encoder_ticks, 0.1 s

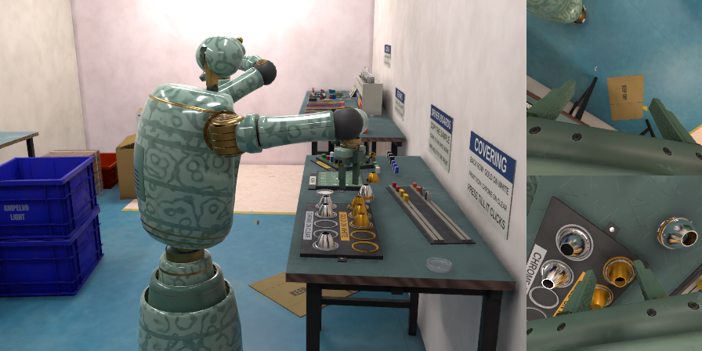R joints 111 29 -101 95 -115 100 -79, 534 -126 90, -1 -1 -100, 92 38 -1, 57. L joints 126 1 73 109 22 120 24, 289 544 272, 0 0 -100, 0 100 0, 110. Torso joints 225. Base. Camera -267 -1584 564, 31 91 -26, 94 -33 -2
3306,2382,902,3126,743,3186,1148,57,3484,2059,2879,3286,2298,3410,2324,110,225,0,0,2048

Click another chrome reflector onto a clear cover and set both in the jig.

3301,2284,894,2960,759,3185,1063,57,3484,2060,2879,3285,2298,3411,2324,110,225,0,0,2048
